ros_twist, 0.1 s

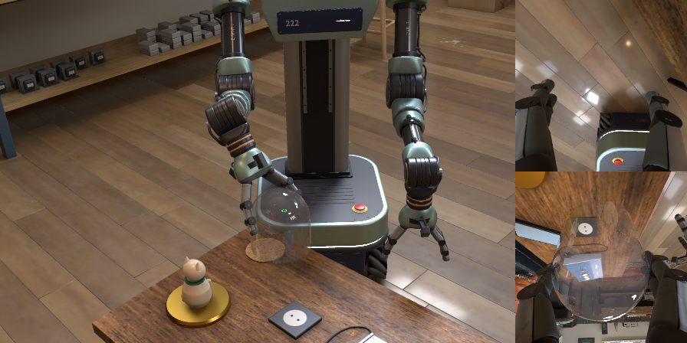R 677 -124 209, 39 42 -82, -73 68 0, 119, tips 0 -70 146, 12 65 147, -12 67 147. L 532 211 -17, 0 0 -100, 0 -100 0, 126, tips 0 75 145, 12 -74 147, -12 -74 147. Camera 1790 -79 937, -87 -6 -49, -4 100 -6

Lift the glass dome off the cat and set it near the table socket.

right_twist: {linear: {x: -0.038, y: 0.163, z: -0.145}, angular: {x: -0.04, y: -0.03, z: 0.47}}
right_gripper: {position: 0.104}
right_thumb: {thumb_x: 0.000, thumb_y: 0.000, thumb_z: 0.000}
right_index: {index_x: 0.000, index_y: 0.000, index_z: 0.000}
right_middle: {middle_x: 0.000, middle_y: 0.000, middle_z: 0.000}
left_twist: {linear: {x: 0.000, y: 0.000, z: 0.000}, angular: {x: 0.00, y: 0.00, z: 0.00}}
left_gripper: {position: 0.126}
left_thumb: {thumb_x: 0.000, thumb_y: 0.000, thumb_z: 0.000}
left_index: {index_x: 0.000, index_y: 0.000, index_z: 0.000}
left_middle: {middle_x: 0.000, middle_y: 0.000, middle_z: 0.000}
